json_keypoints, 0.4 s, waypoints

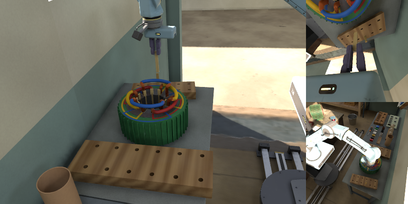R 694 47 228, 1 0 -100, 99 -11 1, 10. Base. Camera 471 864 561, 24 -80 -55, -97 -24 -8
{"arm": {"points": [693.2, 46.6, 347.8, 679.2, 48.1, 227.7, 708.7, 45.0, 227.9]}, "base": [0.0, 0.0, 0.000]}

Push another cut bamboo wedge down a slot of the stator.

{"arm": {"points": [658.4, 132.4, 366.3, 651.0, 138.7, 246.3, 666.8, 126.4, 246.3]}, "base": [0.0, 0.1, 0.000]}
